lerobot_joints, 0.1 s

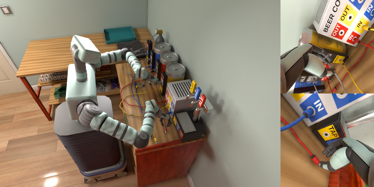R joints 64 46 -67 103 65 -117 115, 540 -205 50, -2 -33 -95, 97 -24 6, 20, tips 12 23 104, 20 55 105, 5 56 105. L joints 83 41 -66 109 88 -129 117, 527 96 186, 6 32 -95, -100 2 -6, 20, tips 12 -23 104, 20 -55 105, 5 -56 105. Torso joints 236. Base. Camera 212 -847 1114, 15 67 -72, 97 -23 -1
{"right_j1.pos": 64.0, "right_j2.pos": 46.4, "right_j3.pos": -67.5, "right_j4.pos": 102.6, "right_j5.pos": 65.4, "right_j6.pos": -116.6, "right_j7.pos": 114.9, "right_grip.pos": 25, "right_thumb_x.pos": 12.2, "right_thumb_y.pos": 23.3, "right_thumb_z.pos": 104.1, "right_index_x.pos": 19.7, "right_index_y.pos": 55.4, "right_index_z.pos": 105.1, "right_middle_x.pos": 5.3, "right_middle_y.pos": 56.1, "right_middle_z.pos": 104.8, "left_j1.pos": 83.4, "left_j2.pos": 41.2, "left_j3.pos": -66.1, "left_j4.pos": 109.0, "left_j5.pos": 87.8, "left_j6.pos": -128.9, "left_j7.pos": 116.5, "left_grip.pos": 25, "left_thumb_x.pos": 12.3, "left_thumb_y.pos": -22.6, "left_thumb_z.pos": 104.5, "left_index_x.pos": 20.1, "left_index_y.pos": -55.3, "left_index_z.pos": 104.8, "left_middle_x.pos": 5.4, "left_middle_y.pos": -56.1, "left_middle_z.pos": 105.1, "t1.pos": 236.5, "forward.pos": 0.0, "left.pos": 0.0, "turn_left.pos": 0.0}

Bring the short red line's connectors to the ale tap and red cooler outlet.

{"right_j1.pos": 63.8, "right_j2.pos": 46.3, "right_j3.pos": -67.6, "right_j4.pos": 102.3, "right_j5.pos": 64.7, "right_j6.pos": -116.0, "right_j7.pos": 114.6, "right_grip.pos": 25, "right_thumb_x.pos": 12.2, "right_thumb_y.pos": 23.4, "right_thumb_z.pos": 104.1, "right_index_x.pos": 19.5, "right_index_y.pos": 55.6, "right_index_z.pos": 105.2, "right_middle_x.pos": 5.0, "right_middle_y.pos": 56.8, "right_middle_z.pos": 104.7, "left_j1.pos": 83.3, "left_j2.pos": 41.1, "left_j3.pos": -66.1, "left_j4.pos": 109.0, "left_j5.pos": 87.5, "left_j6.pos": -128.8, "left_j7.pos": 116.5, "left_grip.pos": 25, "left_thumb_x.pos": 12.3, "left_thumb_y.pos": -22.8, "left_thumb_z.pos": 104.5, "left_index_x.pos": 20.2, "left_index_y.pos": -56.0, "left_index_z.pos": 104.5, "left_middle_x.pos": 5.4, "left_middle_y.pos": -56.6, "left_middle_z.pos": 104.8, "t1.pos": 236.6, "forward.pos": 0.0, "left.pos": -0.2, "turn_left.pos": 0.0}
